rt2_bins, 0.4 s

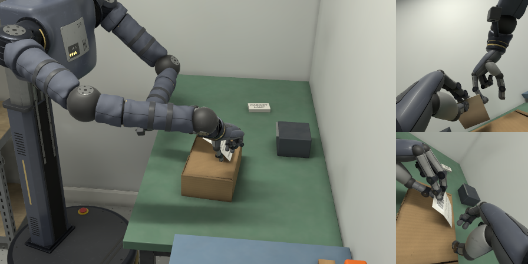R 679 -84 941, 4 17 -98, 22 96 18, 32, tips 15 23 124, 24 70 126, 6 71 125, -10 40 66, -21 39 60. L 598 -28 963, 92 -10 -39, -40 -8 -91, 0, tips 15 -39 124, 24 -49 125, 7 -50 125, -10 -43 56, -22 -41 50. Base. Camera 1111 -1336 1785, -33 80 -50, 92 39 2

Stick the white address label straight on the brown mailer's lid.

0 126 133 123 125 128 128 169 128 128 128 128 128 128 128 128 128 128 128 128 128 128 128 123 124 112 118 125 141 255 128 128 128 128 128 128 128 128 128 128 128 128 128 128 128 128 128 128
